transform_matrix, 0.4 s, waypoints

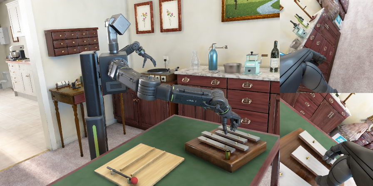R 563 -507 91, 5 -3 -100, 87 49 3, 38, tips 13 14 104, 20 64 105, 6 65 106, -8 34 55, -18 33 50. L 321 453 282, 0 0 -100, -100 0 0, 81, tips 13 10 103, 18 -89 104, 3 -90 105, -11 -90 102, -24 -88 86. Base. Camera 87 -1487 568, 7 96 -25, 99 -9 -7
right matrix: -0.492 0.870 0.045 0.563 0.870 0.493 -0.026 -0.507 -0.045 0.027 -0.999 0.091; gripper: 0.038; thumb: 0.013 0.014 0.104; index: 0.020 0.064 0.105; middle: 0.006 0.065 0.106; ring: -0.008 0.034 0.055; little: -0.018 0.033 0.050
left matrix: 0.000 -1.000 -0.003 0.321 -1.000 0.000 -0.001 0.453 0.001 0.003 -1.000 0.282; gripper: 0.081; thumb: 0.013 0.010 0.103; index: 0.018 -0.089 0.104; middle: 0.003 -0.090 0.105; ring: -0.011 -0.090 0.102; little: -0.024 -0.088 0.086
base: 0.000 0.000 0.000

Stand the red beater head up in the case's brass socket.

right matrix: -0.226 0.974 -0.006 0.508 0.973 0.225 -0.054 -0.532 -0.051 -0.018 -0.999 0.114; index: 0.020 0.065 0.105; middle: 0.006 0.065 0.105; ring: -0.008 0.034 0.056; little: -0.017 0.033 0.050
left matrix: 0.000 -1.000 -0.001 0.321 -1.000 0.000 -0.001 0.453 0.001 0.001 -1.000 0.282
